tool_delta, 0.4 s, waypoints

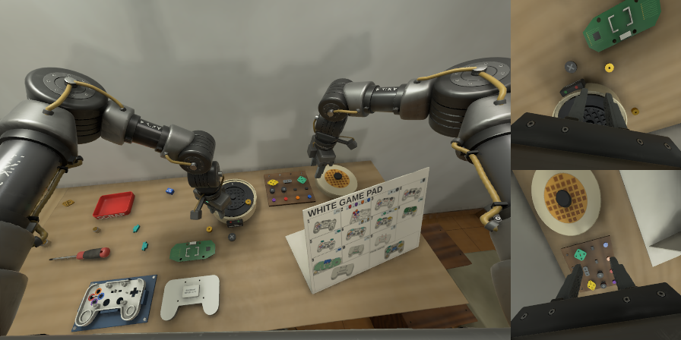R 215 543 472, 0 100 0, 7 0 -100, 50. L -143 602 328, 0 100 0, -85 0 52, 30. Base. Camera 699, -1 76 65, 100 2 0

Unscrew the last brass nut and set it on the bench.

R500500500500500500500 L455475496500500597500 B500500500
